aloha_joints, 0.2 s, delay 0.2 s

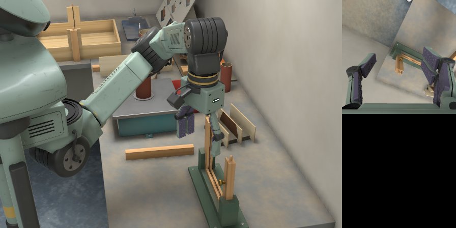R joints -20 113 53 110 52 113 67, 478 -231 309, -1 0 -100, -12 99 0, 89. Torso joints 618. Base. Camera -6 -917 889, 44 73 -52, 86 -51 0
[-0.358, 1.965, 0.918, 1.928, 0.915, 1.971, 1.177, 0.74, 0.618, 0.000, 0.000, 0.000]

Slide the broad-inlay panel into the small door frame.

[-0.532, 1.949, 1.045, 1.869, 1.026, 1.915, 1.224, 0.33, 0.619, 0.000, 0.000, 0.000]
